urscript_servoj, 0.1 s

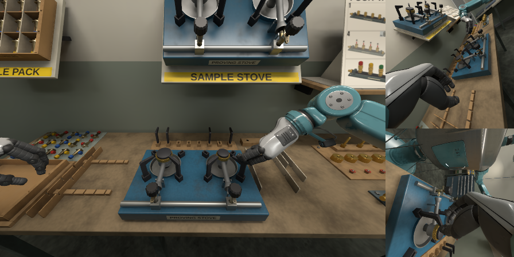R joints 97 60 -68 107 127 -70 -101, 496 -162 161, 46 42 -78, -69 73 -2, 25, tips 15 27 125, 21 67 125, 4 67 125. L joints 125 105 -89 117 124 -67 -36, 409 385 182, 17 -20 -97, -65 72 -26, 22, tips 15 -28 124, 21 -65 125, 5 -65 125. Torso joints 184. Base. Head 0 33. Camera 212 0 437, 84 0 -54, 0 -100 0
servoj([1.6854, 1.0387, -1.1850, 1.8717, 2.2191, -1.2263, -1.7666]) # right
rq_move(189) # right
set_thumb([0.015, 0.027, 0.125]) # right
set_index([0.021, 0.067, 0.125]) # right
set_middle([0.004, 0.067, 0.125]) # right
servoj([2.1745, 1.8332, -1.5607, 2.0457, 2.1716, -1.1724, -0.6201]) # left
rq_move(197) # left
set_thumb([0.015, -0.028, 0.124]) # left
set_index([0.021, -0.065, 0.125]) # left
set_middle([0.005, -0.065, 0.125]) # left
set_torso([0.184])
set_base([0.000, 0.000, 0.0000])
set_head([0.0003, 0.5708])

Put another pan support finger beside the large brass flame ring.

servoj([1.7448, 1.0210, -1.2240, 1.9083, 2.0932, -1.1490, -1.4760]) # right
rq_move(182) # right
set_thumb([0.015, 0.026, 0.124]) # right
set_index([0.021, 0.068, 0.125]) # right
set_middle([0.004, 0.068, 0.125]) # right
set_base([0.000, 0.000, 0.0001])
set_head([-0.0018, 0.5722])
